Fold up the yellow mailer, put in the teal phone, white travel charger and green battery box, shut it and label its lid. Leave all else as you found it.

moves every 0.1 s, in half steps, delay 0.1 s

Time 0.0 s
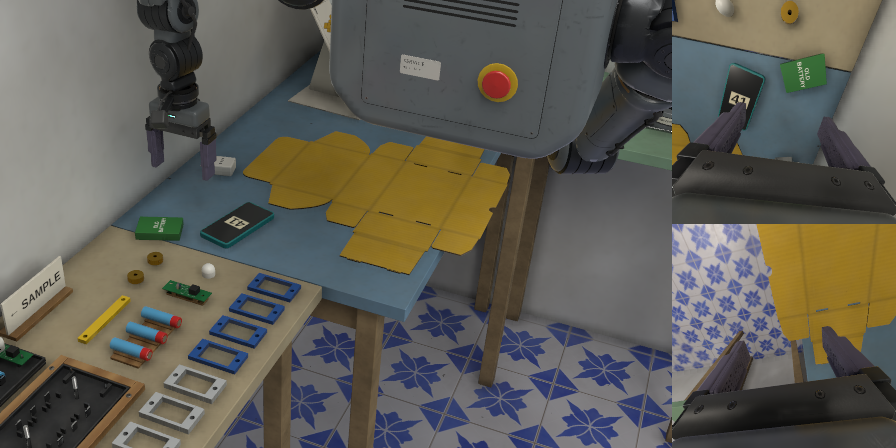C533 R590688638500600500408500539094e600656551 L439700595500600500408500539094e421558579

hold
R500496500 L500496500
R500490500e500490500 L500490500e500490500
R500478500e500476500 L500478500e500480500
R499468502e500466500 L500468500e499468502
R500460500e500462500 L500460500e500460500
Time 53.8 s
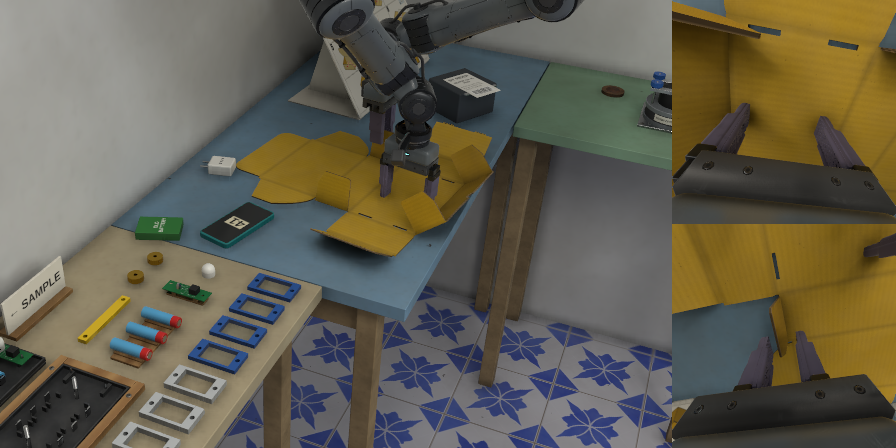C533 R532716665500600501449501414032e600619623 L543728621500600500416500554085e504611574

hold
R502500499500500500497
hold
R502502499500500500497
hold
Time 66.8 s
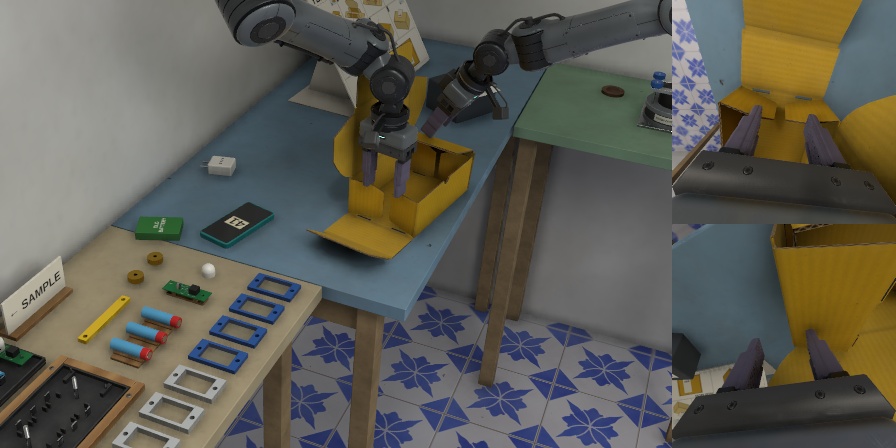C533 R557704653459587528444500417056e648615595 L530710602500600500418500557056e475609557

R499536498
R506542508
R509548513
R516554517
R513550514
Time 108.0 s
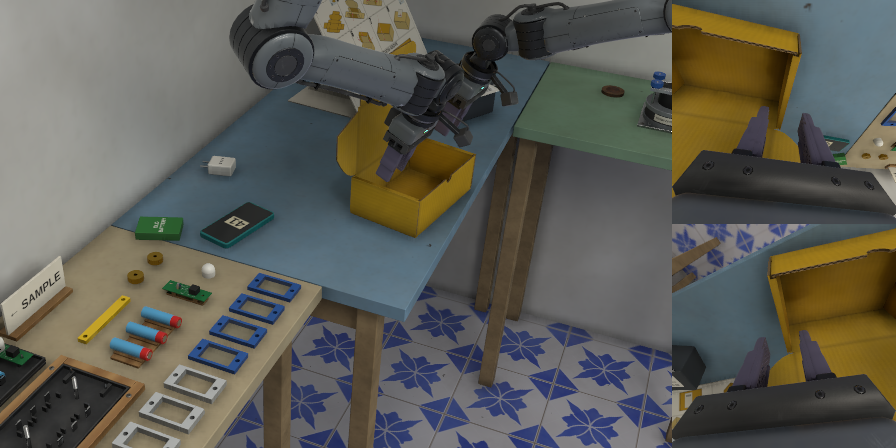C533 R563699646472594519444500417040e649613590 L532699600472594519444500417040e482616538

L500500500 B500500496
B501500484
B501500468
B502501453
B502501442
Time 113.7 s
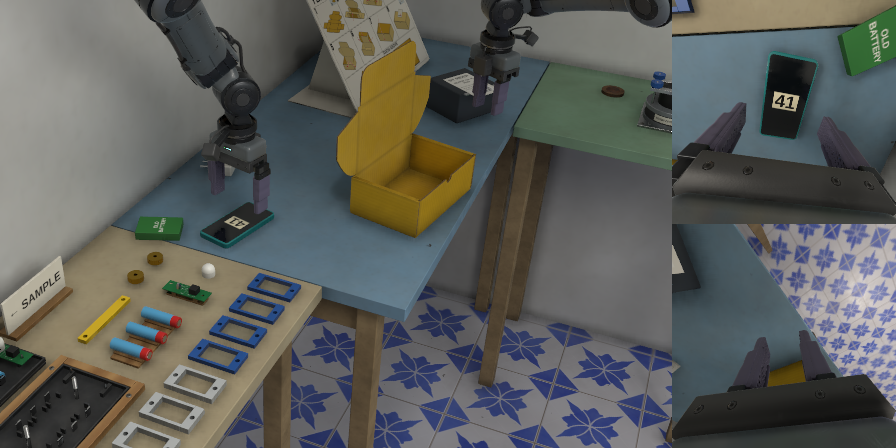C533 R586699669500600500565500424040e641616613 L463715595500600500419500559094e446595540

Le539524469
Le531520477
hold
L498500501
hold
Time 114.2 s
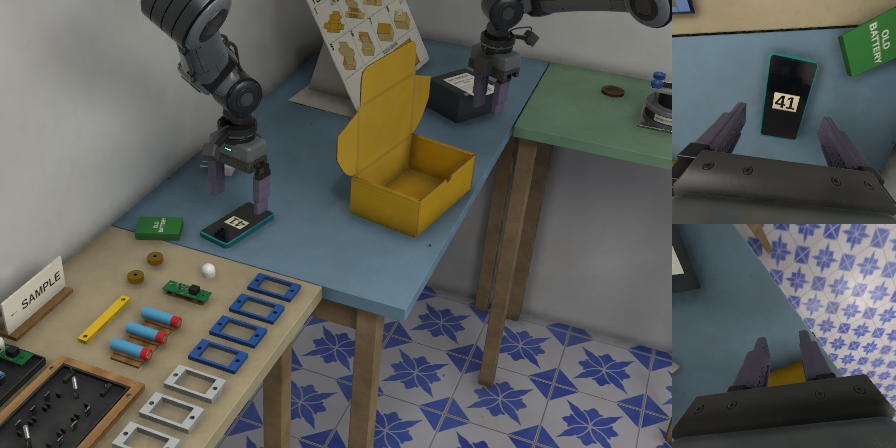C533 R587699669500600500565500424040e641616613 L463715595500600499419500559094e454600533

hold
L501530498
L499558498
L501562496
L499548498
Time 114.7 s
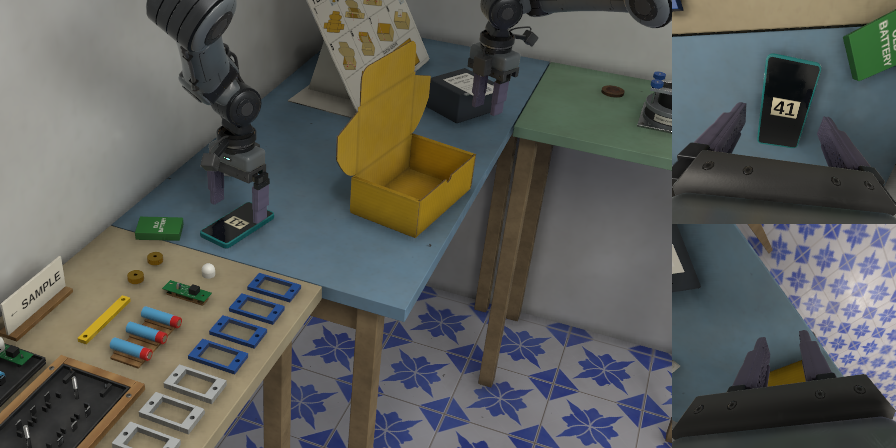C533 R586699669500600500565500424040e641616613 L463722595500600499419500559094e456603536

L499526498
hold
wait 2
L498500499500500500470
hold
hold
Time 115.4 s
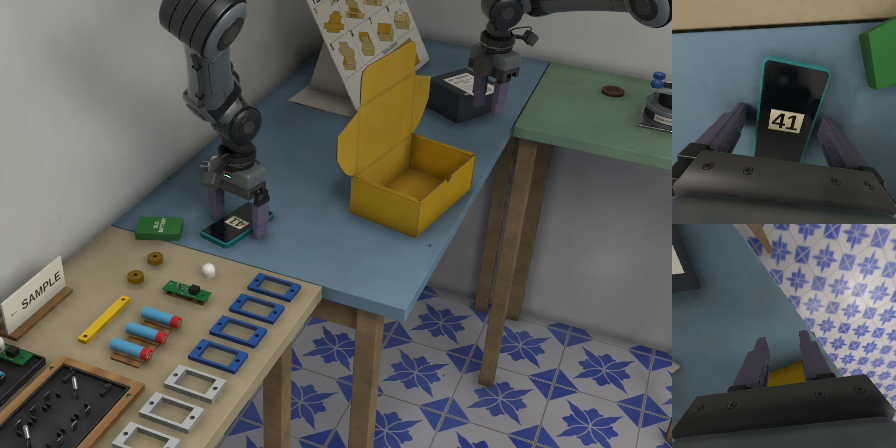C533 R587699669500600500565500424040e641616613 L463728594500600500419500559094e459606539

hold
hold
hold
hold
hold
L500500500500500500491
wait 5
L501476502
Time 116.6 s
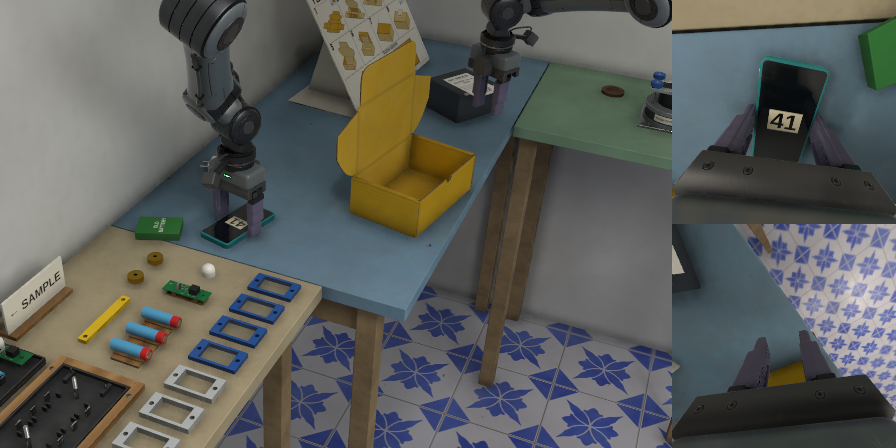C533 R587699669500600500565500424040e641616613 L463728594500600500419500559069e459605539

L506452500
L520436480
L540428459
L555428448
L560432452500498500500
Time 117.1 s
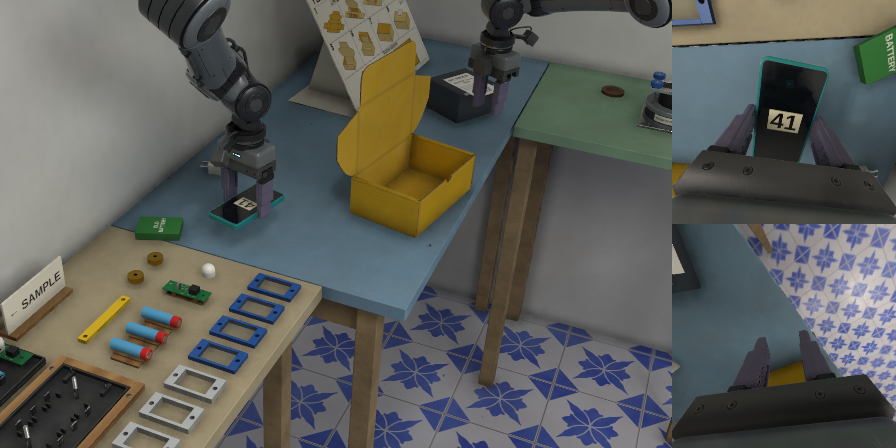C533 R587699669500600500565500424040e641616613 L469713589500600500419500559069e454599530

L573444458
L585460463
L593474469
L598482474
L601488479
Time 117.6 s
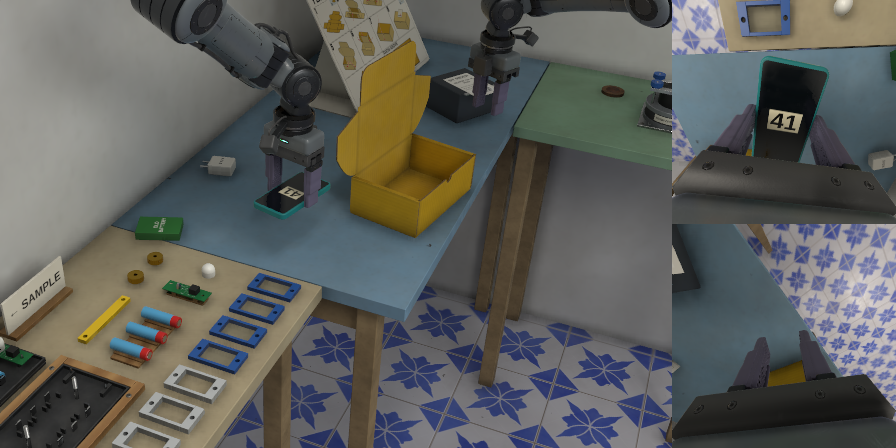C533 R587699669500600500565500424040e641616613 L491701578500600500419500558069e454593518

L602492484501498498500
L602494498
L598494514
L589496540
L576500564
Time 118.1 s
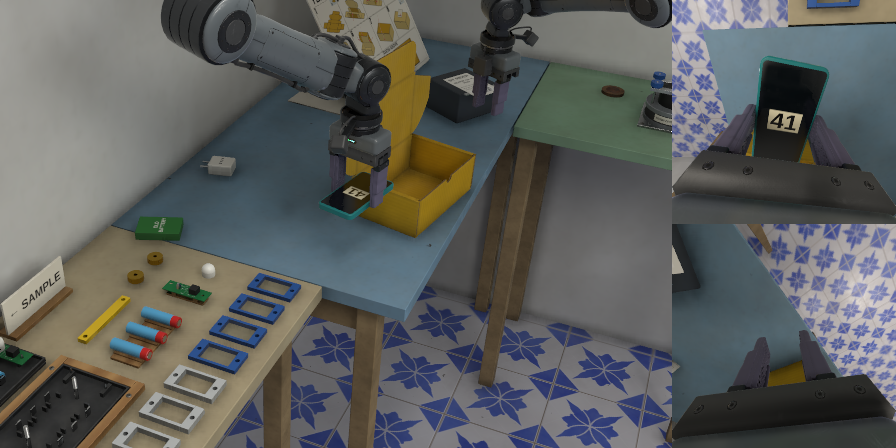C533 R587699669500600500565500424040e641616613 L519699577500600500418500558069e463600518

L564504579
L555504587500498500500
L550504590
L548504591
L548504591
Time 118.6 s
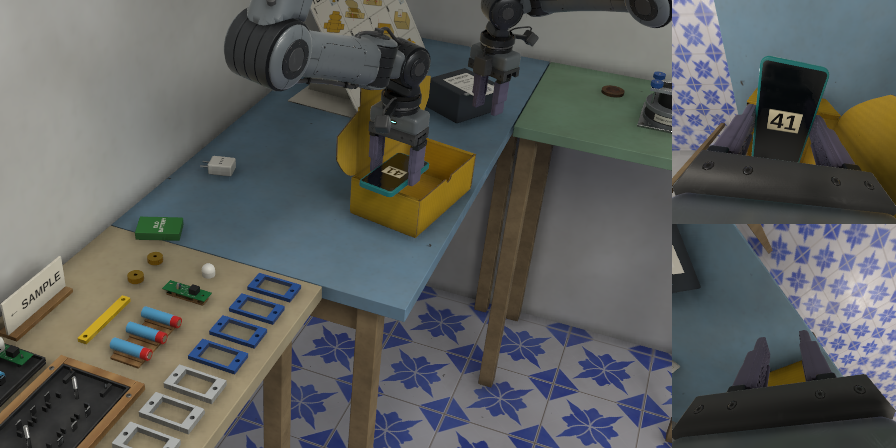C533 R587699669500600500565500424040e641616613 L535700600500600500418500557069e481614531

L546504591
L544504584
L539502572500498500500
L524500544
hold
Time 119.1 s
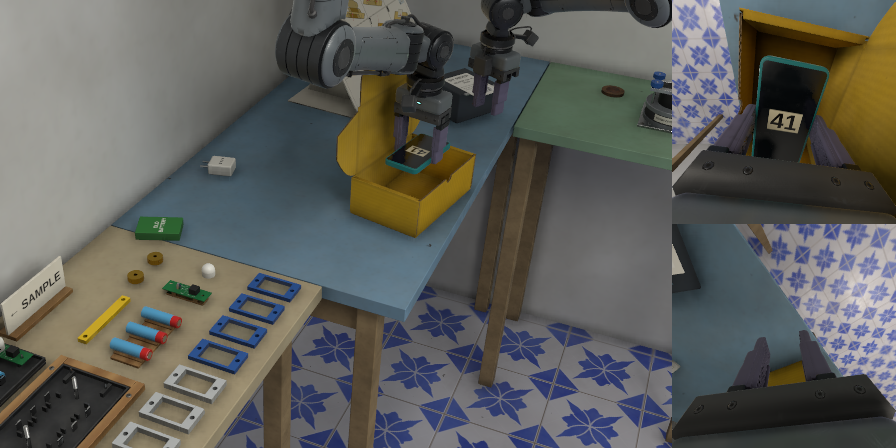C533 R587699669500600500565500424040e641616613 L547702622500600499417500556069e497622550

hold
hold
L500538500
L500578500
L500592500
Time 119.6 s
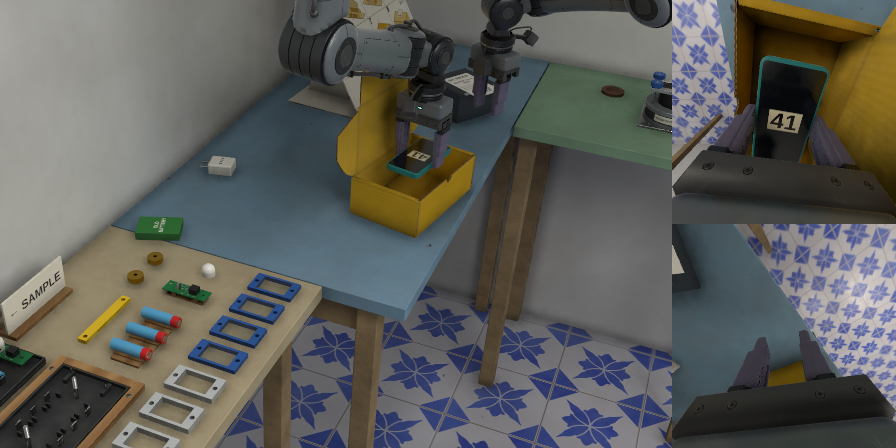C533 R587699669500600500565500424040e641616613 L547708622500600499417500556069e498622553

L500586500
L500570500
L498550499
L500524500
L500506500
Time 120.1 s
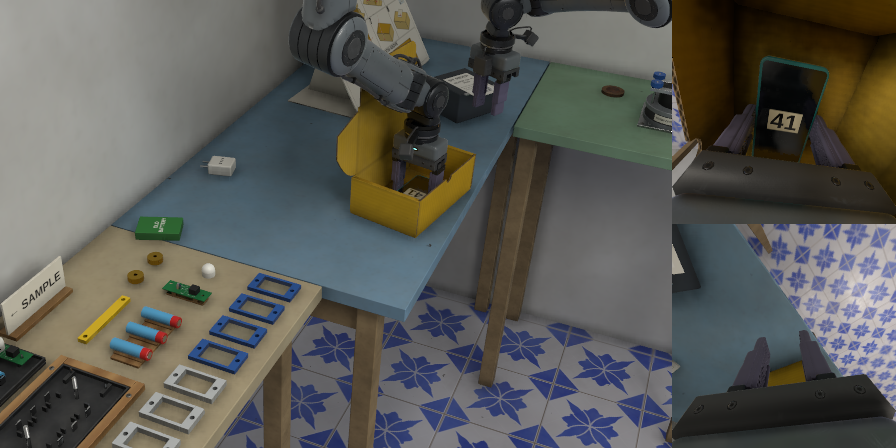C533 R587699669500600500565500424040e641616613 L547727622500600499417500556069e501622563

hold
hold
L500500500500500500511
hold
hold
hold
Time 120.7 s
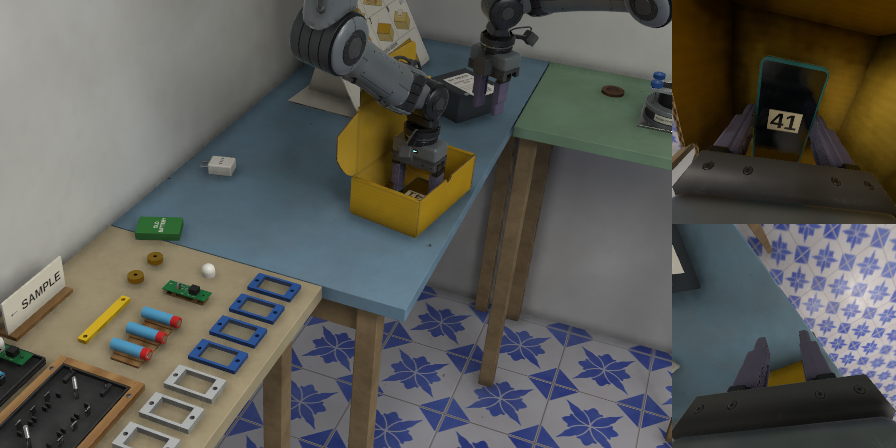C533 R587699669500600500565500424040e641616613 L547727623500600500417500556069e502622563

hold
hold
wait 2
L500478500
L500438500
L498410499
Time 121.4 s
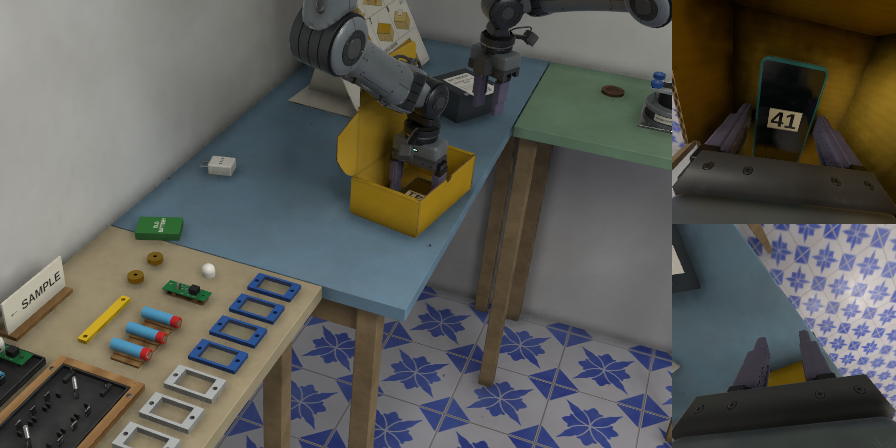C533 R587699669500600500565500424040e641616613 L548725623500600500417500556080e501622562

L501404498
L487422478
L464456443
L444480415
L442486408
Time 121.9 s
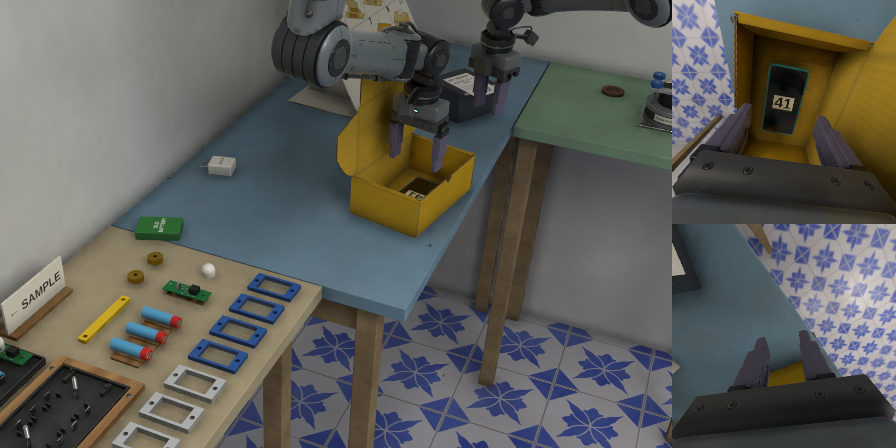C533 R587699669500600500565500424040e641616613 L544704617500600500417500556080e494621548

L443486410
L443486410
L438488413500498500500
L429490423500496500500
L419494439499484502500
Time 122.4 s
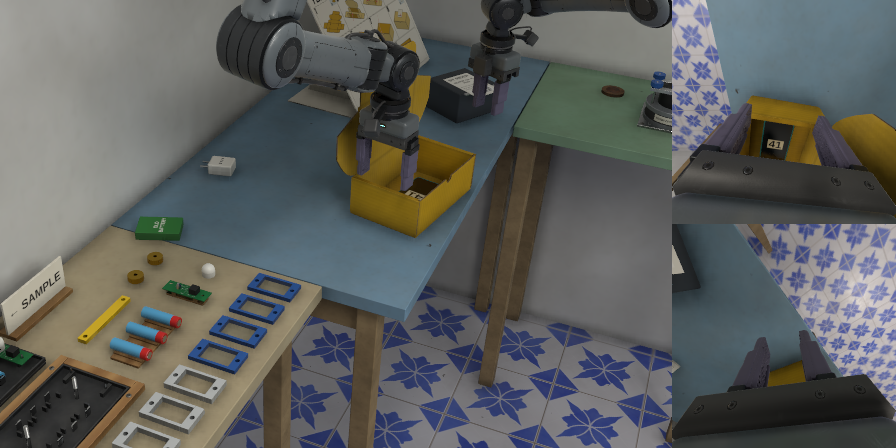C533 R587699669500600500565500424040e641616613 L527700593500600500417500556080e477611526

L408500457501462504500
L400506479502446507500
L397510499502442507500
L399512521502442507500
L401514536502442507500
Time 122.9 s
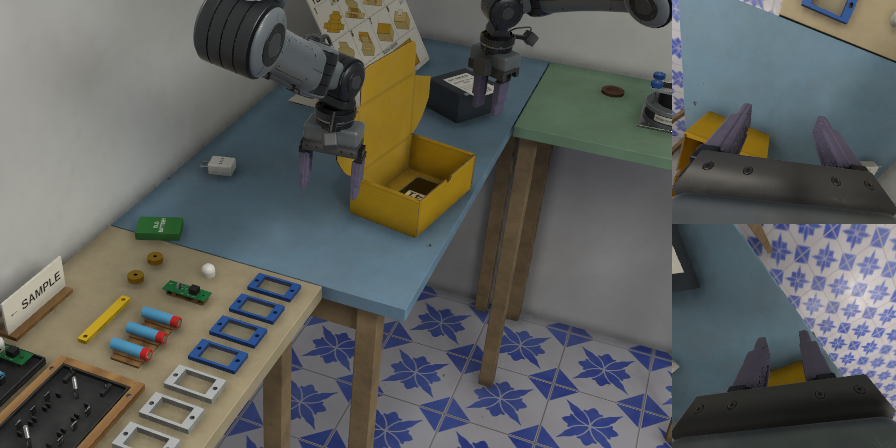C533 R586699668500600500565500424040e641616613 L502701584496600501403496523080e475601510

L411516553505442505500
L422516568507442506500
L431516579507444506500
L439516587507444506500
L445516591507442506500
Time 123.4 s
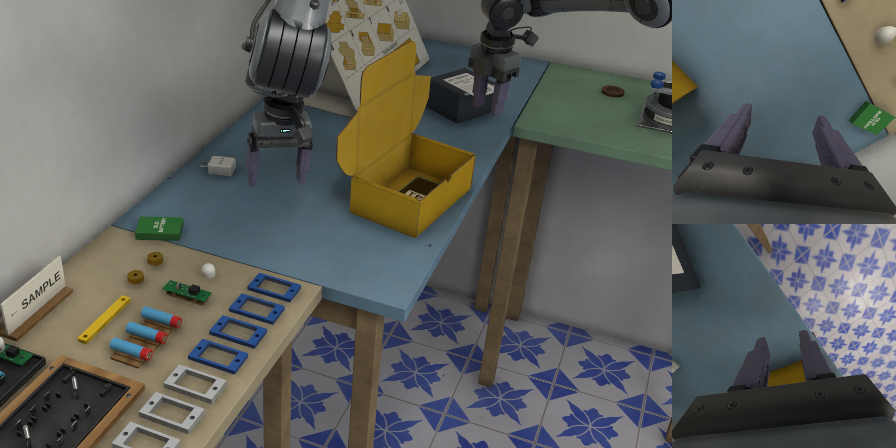C533 R587699669500600500565500424040e641616613 L478705599491600502406492467080e490611518

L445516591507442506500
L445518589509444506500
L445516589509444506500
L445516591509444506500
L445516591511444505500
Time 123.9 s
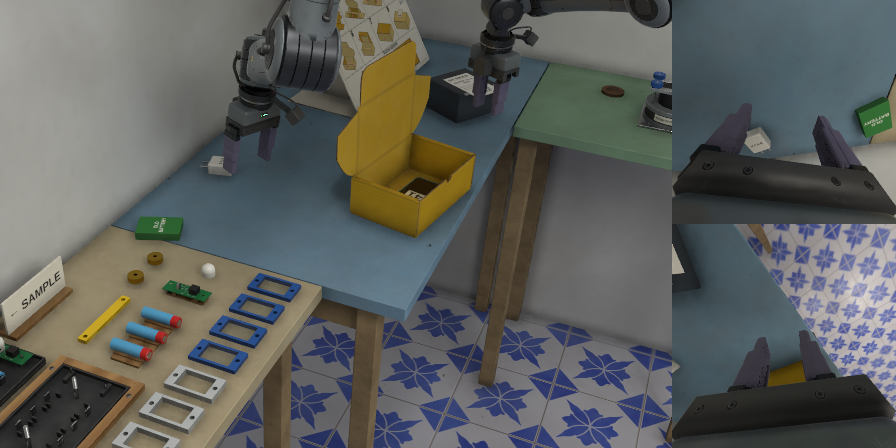C533 R587699669500600500565500424040e641616613 L463710624485599502438492422080e492620542

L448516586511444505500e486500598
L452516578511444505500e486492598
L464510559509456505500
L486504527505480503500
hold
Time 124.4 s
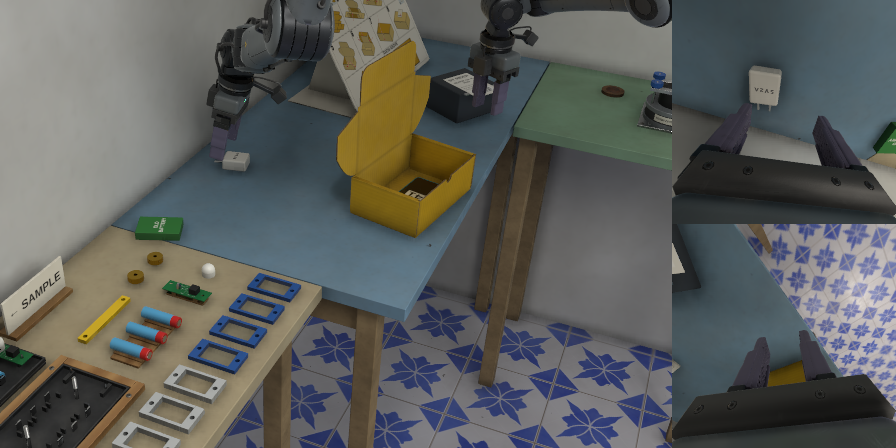C533 R586699669500600500565500424040e641616613 L450714646480598502484499401080e490620569

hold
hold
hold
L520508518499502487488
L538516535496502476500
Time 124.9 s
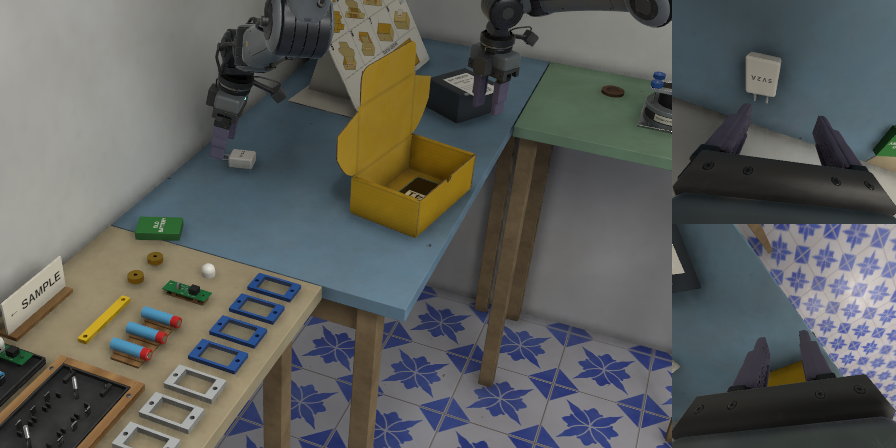C533 R587699669500600500565500424040e641616613 L450715646479598503485500401080e490620569

L545516541497502474500
L539518533497502474500
L523532516498502483500
L507544506
L501546498
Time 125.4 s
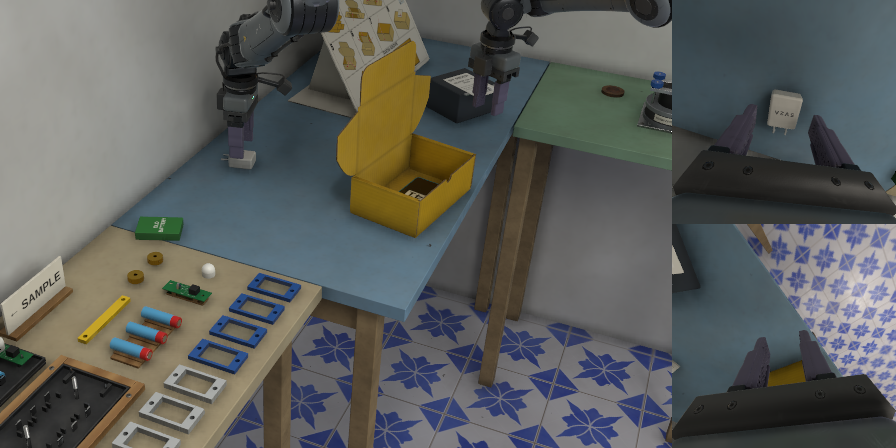C533 R586699669500600500565500424040e641616613 L459720655500600500484500401068e491616586

L500536500
L498518501500500500500
hold
hold
hold
